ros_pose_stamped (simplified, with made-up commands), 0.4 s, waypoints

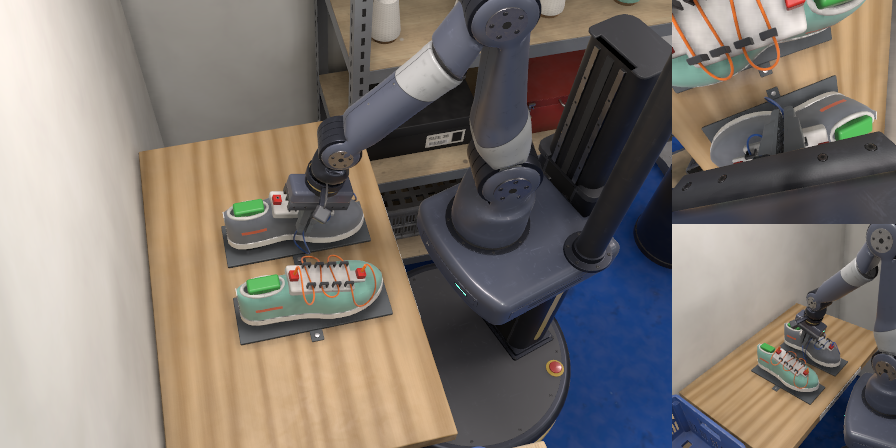R 393 -128 128, 28 -8 -96, 92 -26 30, 4. Base. Camera 706 562 1239, -27 -49 -83, -88 48 0
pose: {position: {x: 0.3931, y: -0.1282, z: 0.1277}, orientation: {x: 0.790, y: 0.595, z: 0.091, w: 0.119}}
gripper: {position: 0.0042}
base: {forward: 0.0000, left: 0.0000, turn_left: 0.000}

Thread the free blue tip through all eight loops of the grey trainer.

pose: {position: {x: 0.4013, y: -0.1402, z: 0.1304}, orientation: {x: 0.790, y: 0.595, z: 0.091, w: 0.118}}
gripper: {position: 0.0000}
